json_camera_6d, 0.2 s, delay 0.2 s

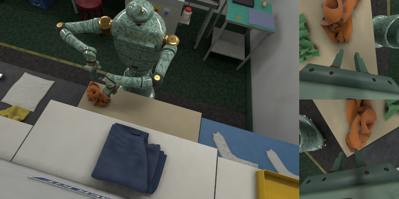R -434 -177 1282, -12 69 71, -45 60 -66, 32. L -283 -37 1223, -18 42 89, 68 -60 42, 34. Base. Camera 1198, 10 -45 -89
{"right": {"position": [-0.434, -0.177, 1.282], "rotation": [0.885, 0.400, -0.236, -0.448, 0.602, -0.660], "gripper": 0.032}, "left": {"position": [-0.283, -0.037, 1.223], "rotation": [-0.709, -0.681, 0.180, 0.681, -0.597, 0.423], "gripper": 0.034}, "base": [0.000, 0.000, 0.000]}

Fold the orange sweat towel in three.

{"right": {"position": [-0.440, -0.173, 1.294], "rotation": [0.952, 0.270, -0.143, -0.289, 0.647, -0.706], "gripper": 0.032}, "left": {"position": [-0.303, -0.032, 1.232], "rotation": [-0.629, -0.743, 0.227, 0.755, -0.517, 0.403], "gripper": 0.034}, "base": [0.000, 0.000, 0.000]}
